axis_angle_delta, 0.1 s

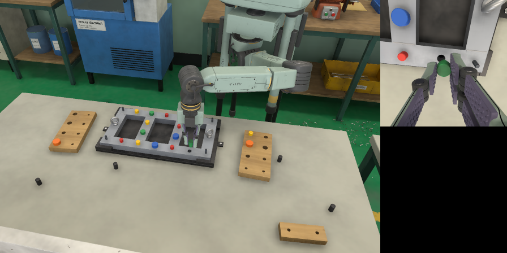R 711 -16 93, 0 0 -100, -39 92 1, 18. Base. Camera 1380 324 806, -67 -34 -66, -46 89 1

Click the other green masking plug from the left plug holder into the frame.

position: 0.2 -0.4 -0.2; rotation: -0.55 -0.79 0.26 0.3; gripper: 0.0
base: 0.0 0.0 0.0
